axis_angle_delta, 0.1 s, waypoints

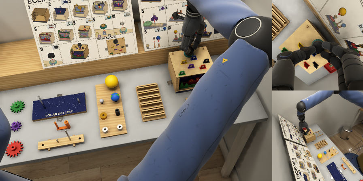R 930 -140 152, 0 1 -100, 99 -14 0, 15, tips 0 -17 174, 15 21 177, -15 20 177. Base. Camera 52 -385 1096, 50 30 -81, 44 -90 -6

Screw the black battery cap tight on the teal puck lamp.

position: -0.1 0.0 -1.6; rotation: 0.01 0.01 -1.00 3.8; gripper: 0.1; thumb: 0.0 0.8 -0.2; index: 0.0 -1.0 -0.3; middle: 0.0 -0.9 -0.3
base: 0.0 0.0 0.0
